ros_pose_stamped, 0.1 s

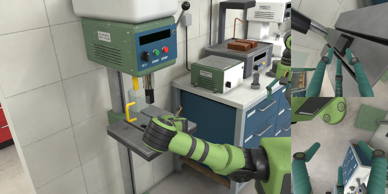R 287 0 251, 0 0 -100, 0 100 0, 102. L 458 495 60, 81 42 -42, 27 -89 -38, 38. Camera -647 438 727, 90 9 -43, 6 -100 -7
right_pose: {position: {x: 0.2866, y: 0.0000, z: 0.2508}, orientation: {x: 0.000, y: -1.000, z: -0.002, w: 0.001}}
right_gripper: {position: 0.1019}
left_pose: {position: {x: 0.4582, y: 0.4946, z: 0.0605}, orientation: {x: -0.841, y: -0.021, z: -0.485, w: 0.237}}
left_gripper: {position: 0.0381}

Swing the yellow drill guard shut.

right_pose: {position: {x: 0.2866, y: 0.0003, z: 0.2508}, orientation: {x: 0.000, y: -1.000, z: -0.001, w: 0.000}}
right_gripper: {position: 0.1020}
left_pose: {position: {x: 0.4142, y: 0.4856, z: 0.0804}, orientation: {x: -0.824, y: 0.041, z: -0.540, w: 0.164}}
